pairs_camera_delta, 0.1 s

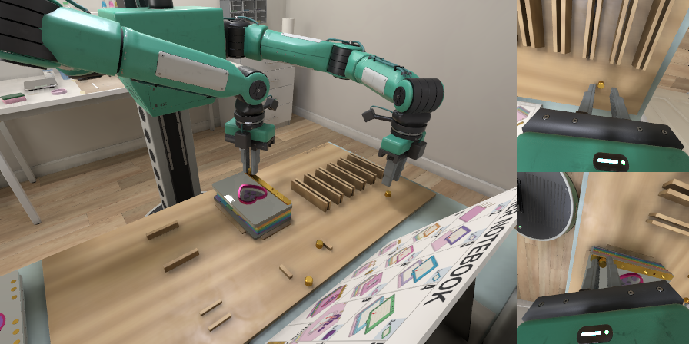R -20 -10 698, 0 84 54, 90 24 -38, 13. L 332 15 684, 0 84 55, 79 -34 51, 27. Base. Camera 449, 0 -84 -55

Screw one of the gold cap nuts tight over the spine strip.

R: position x=+0 y=+1 z=+1 rotation rx=+0.5 ry=+23.0 rz=+14.6 grip=-13 | L: position x=+0 y=+0 z=+0 rotation rx=+0.0 ry=+0.0 rz=+0.1 | base forward=+0 left=+0 turn_left=+0.0
